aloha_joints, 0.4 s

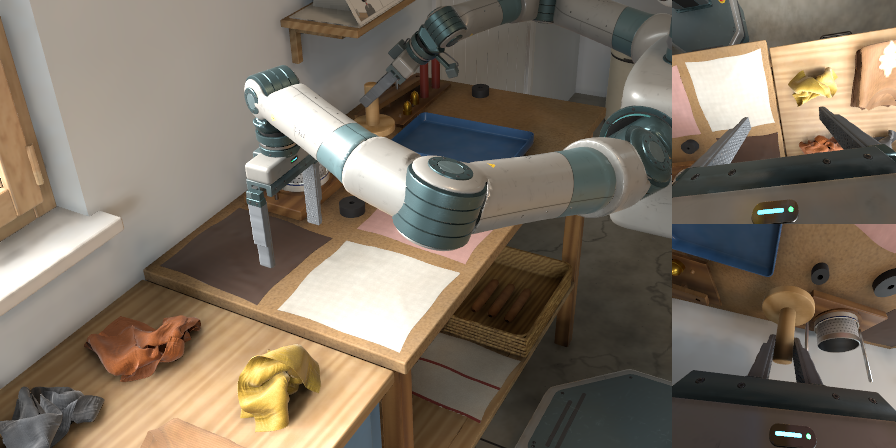R joints 93 32 -86 108 -128 78 -109, 745 -96 178, 70 10 -71, -15 99 0, 31. L joints 137 69 -126 95 106 -98 22, 529 533 227, 0 0 -100, 0 100 0, 128. Torso joints 599. Base. Camera -192 1446 990, 48 -69 -54, -85 -53 -7
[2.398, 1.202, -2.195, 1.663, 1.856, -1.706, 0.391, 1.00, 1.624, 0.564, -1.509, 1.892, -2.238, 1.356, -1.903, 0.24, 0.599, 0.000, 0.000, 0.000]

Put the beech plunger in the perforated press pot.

[2.399, 1.202, -2.195, 1.664, 1.857, -1.706, 0.392, 1.00, 1.683, 0.373, -1.500, 1.821, -2.200, 1.417, -1.844, 0.17, 0.599, 0.000, 0.000, 0.000]
